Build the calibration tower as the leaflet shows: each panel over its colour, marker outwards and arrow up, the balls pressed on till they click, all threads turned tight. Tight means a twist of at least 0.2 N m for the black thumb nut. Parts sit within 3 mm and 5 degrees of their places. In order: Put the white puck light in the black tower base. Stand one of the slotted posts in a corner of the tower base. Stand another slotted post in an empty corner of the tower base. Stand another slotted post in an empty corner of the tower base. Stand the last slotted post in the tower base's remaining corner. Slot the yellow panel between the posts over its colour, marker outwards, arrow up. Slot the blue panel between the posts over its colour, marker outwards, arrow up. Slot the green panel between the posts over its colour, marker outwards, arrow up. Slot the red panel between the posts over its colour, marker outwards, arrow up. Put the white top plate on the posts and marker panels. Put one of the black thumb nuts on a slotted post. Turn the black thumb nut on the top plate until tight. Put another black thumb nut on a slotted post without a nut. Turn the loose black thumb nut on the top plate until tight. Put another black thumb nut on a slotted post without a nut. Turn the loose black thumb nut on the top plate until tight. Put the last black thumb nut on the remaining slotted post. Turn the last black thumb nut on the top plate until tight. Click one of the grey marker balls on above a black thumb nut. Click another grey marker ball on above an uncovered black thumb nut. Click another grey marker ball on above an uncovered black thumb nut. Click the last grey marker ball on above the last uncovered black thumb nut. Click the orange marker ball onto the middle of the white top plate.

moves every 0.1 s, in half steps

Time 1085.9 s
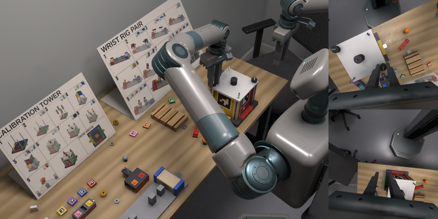C546 R612758566500600500434500425035e693706582 L546782560500600500413500451023e501693490

L498498497500648500500e479544508
L498498497500650500500
L501498497500650500500e484544509
L501498497500650500500
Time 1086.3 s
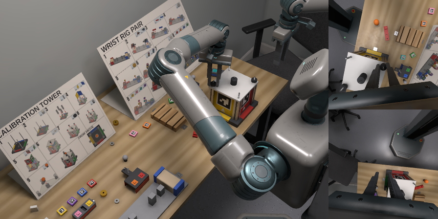C546 R612758566500600500434500425035e693706582 L545782560500600500406500535023e497700491

L501498497500650500500e486542508
L501498497500650500500
L501498497500650500500e491536508
L500498496500650500500
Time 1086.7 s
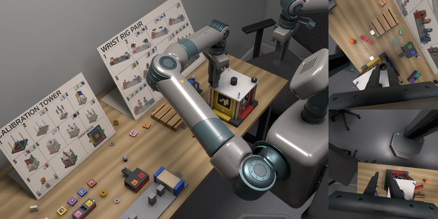C546 R611758566500600500434500425035e693706582 L545782560500600500467500594023e495707492

L500498496500650500500e492534507
L500498496500650500500
L501498495500648500500e497526506
L501498495500646500500
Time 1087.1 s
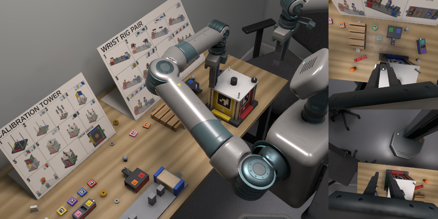C546 R612758566500600500434500425035e693706582 L545782560499600500551500586023e493712493

L501498495500646500500
L501498495500642500500e495528503
L501498495499608498500
L500498496499564498500
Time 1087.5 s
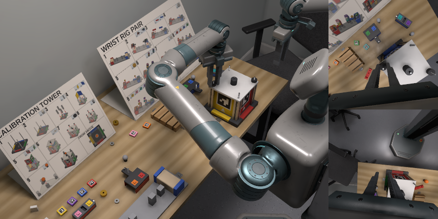C546 R612758566500600500434500425035e693706582 L546782560500600501595500531023e493716493

hold
L500498496500510500500
hold
hold
L500498496500502500511
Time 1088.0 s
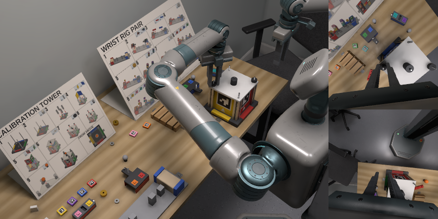C546 R612758566500600500434500425035e693706582 L546782560500600500597500525023e492717493

hold
hold
hold
L501498497
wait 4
